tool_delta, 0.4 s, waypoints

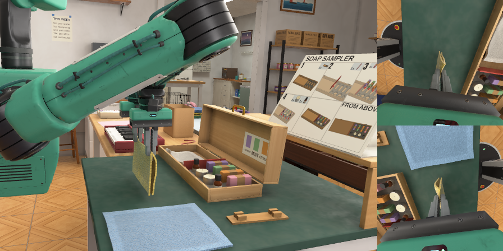R -97 240 911, 2 100 1, -94 2 -35, 5. L -157 238 1065, 1 100 0, 94 -1 35, 4. Base. Camera 379, 1 17 98, 100 -5 0

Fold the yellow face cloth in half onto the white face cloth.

R444477481507500499499 L556524480493500499498 B500500500
